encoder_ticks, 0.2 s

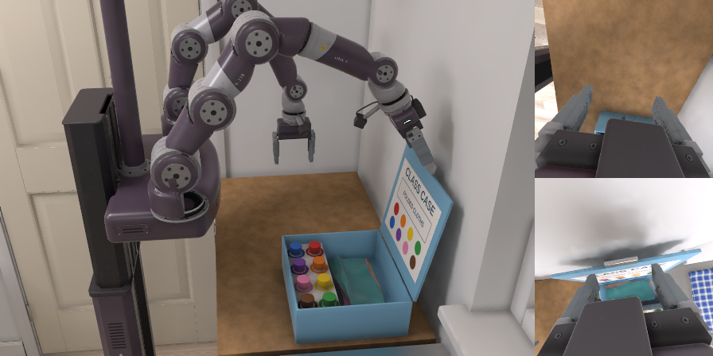R joints -4 33 -10 92 -4 36 7, 612 -161 433, 50 -1 -87, 0 -100 1, 82. L joints 4 11 34 111 0 25 86, 374 211 234, 1 0 -100, 100 0 1, 93. Torso joints 880. Base. Camera 168 -1273 1009, 7 87 -49, 100 -9 -1
2004,2418,1939,3091,1999,2453,2124,82,2096,2169,2430,3307,2052,2330,3023,93,880,0,0,2048

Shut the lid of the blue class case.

2003,2441,1945,3078,1996,2438,2127,80,2096,2169,2430,3307,2052,2330,3023,93,880,0,0,2048
